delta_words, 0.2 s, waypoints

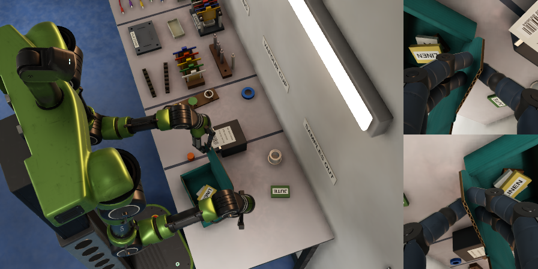R 45 1683 588, -12 95 28, -99 -11 -7, 0, tips 0 -9 144, 12 4 145, -12 10 146. L -68 1683 832, 14 95 -27, 69 10 71, 4, tips 0 13 146, 12 -6 147, -12 -10 147. Base. Camera 2707, -4 88 47, 100 5 0

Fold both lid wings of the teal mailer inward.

R left 8 near 3 cw 11 tipleft 1t500512495i500493497m500488495 L left 7 down 1 near 5 tipnear 1 ccw 11 tipleft 1 close 4t500486494i500508496m500511496 B500500500
